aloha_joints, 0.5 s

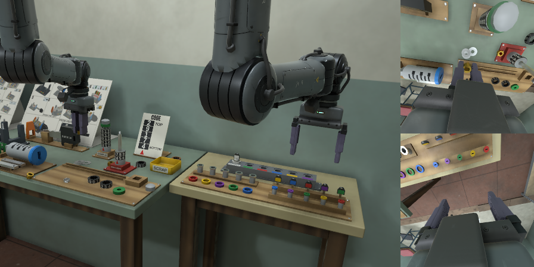R joints -4 -2 16 103 -2 -99 -14, 394 -345 993, 0 0 -100, 0 -100 0, 94. L joints 2 2 29 84 -3 -87 -24, 396 443 923, 0 1 -100, 3 -100 -1, 19. Torso joints 677. Base. Camera -416 -399 1244, 87 40 -27, 43 -90 5
[0.036, 0.029, 0.503, 1.472, -0.051, -1.511, -0.420, 0.20, -0.070, -0.026, 0.283, 1.795, -0.039, -1.720, -0.245, 1.00, 0.677, 0.000, 0.000, 0.000]

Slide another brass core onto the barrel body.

[-0.034, -0.007, 0.237, 1.678, 0.046, -1.640, -0.223, 0.00, -0.070, -0.027, 0.283, 1.795, -0.039, -1.720, -0.246, 1.00, 0.677, 0.000, 0.000, 0.000]
